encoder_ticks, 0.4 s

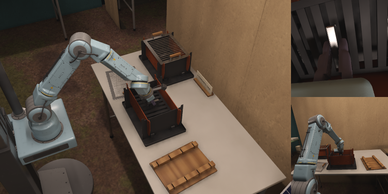R joints 4 35 -16 104 -134 -29 -41, 619 -134 124, 38 0 -93, 0 -100 0, 12. Torso joints 472. Base. Camera 161 -1140 1300, 27 65 -72, 91 -40 -2
2094,2446,1864,3233,522,1720,1578,12,472,0,0,2048

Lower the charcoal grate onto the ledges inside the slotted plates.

2109,2468,1884,3241,536,1747,1546,0,472,0,0,2048
